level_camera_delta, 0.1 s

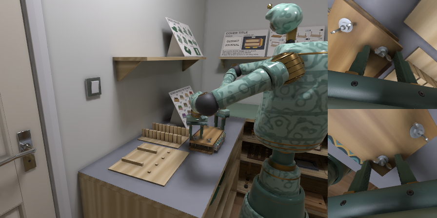R 353 427 1192, 0 100 1, -51 -1 86, 46. L 178 427 1032, -1 100 1, -100 -1 5, 46. Base. Camera 507, 0 25 97, 100 0 0

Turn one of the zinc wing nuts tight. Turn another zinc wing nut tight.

R500500500500441499500 L500500500501440499500 B500500500
